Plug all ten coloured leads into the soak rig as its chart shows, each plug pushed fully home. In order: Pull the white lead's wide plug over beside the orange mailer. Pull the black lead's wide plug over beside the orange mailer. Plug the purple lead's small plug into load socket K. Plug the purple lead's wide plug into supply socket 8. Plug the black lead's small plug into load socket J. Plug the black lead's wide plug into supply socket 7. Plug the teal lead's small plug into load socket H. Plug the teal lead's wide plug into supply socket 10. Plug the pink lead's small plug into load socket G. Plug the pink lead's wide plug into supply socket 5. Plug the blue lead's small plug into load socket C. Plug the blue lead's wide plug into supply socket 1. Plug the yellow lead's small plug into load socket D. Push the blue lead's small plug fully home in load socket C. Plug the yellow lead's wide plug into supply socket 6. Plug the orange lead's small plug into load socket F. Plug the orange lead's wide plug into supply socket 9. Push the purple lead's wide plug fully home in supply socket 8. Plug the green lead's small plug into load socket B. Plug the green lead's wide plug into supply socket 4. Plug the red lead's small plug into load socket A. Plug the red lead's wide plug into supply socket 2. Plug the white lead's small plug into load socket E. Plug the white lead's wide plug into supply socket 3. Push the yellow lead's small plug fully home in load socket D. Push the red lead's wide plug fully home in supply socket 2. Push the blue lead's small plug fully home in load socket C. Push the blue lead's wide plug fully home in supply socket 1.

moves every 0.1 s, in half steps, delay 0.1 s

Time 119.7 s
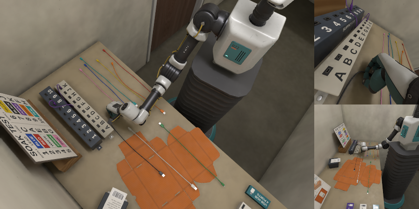C566 R468804363489598487435503576000t518538607i519552608m507544566r490542559l479541554e546749408

R513502504502544501500
R513500504500544500500
R515502505502542501500
R518500504502542501500
R521500504504542500500
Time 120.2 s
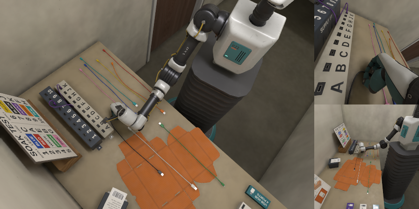C566 R470805365484598492466502594000t518538607i519552608m507544566r490542559l479541554e544746400

R523502503502544501500
R523506503502540501500
R517506502502528501500
R509502500
hold
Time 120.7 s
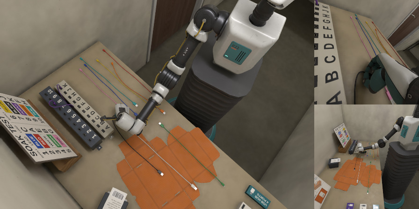C566 R474807365482598499497500600000t518538607i519552608m507544566r490542559l479541554e541741393

hold
hold
hold
R504498502
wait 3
R503498504t500504498i501496498m500500501r500499501
R503496504498498499500t500501499i500501499m500499503r500500502l501499502
